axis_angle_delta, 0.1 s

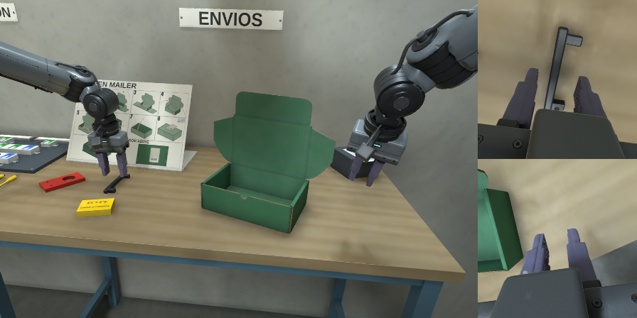R 332 -331 160, 34 13 -93, -1 -99 -14, 24. L 278 340 44, 8 3 -100, 33 -94 0, 44. Base. Camera -318 -326 435, 84 37 -38, 42 -91 3

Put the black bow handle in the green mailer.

right position: 0.0 0.0 0.0
left position: 0.0 0.0 -0.4
base: 0.0 0.0 0.0
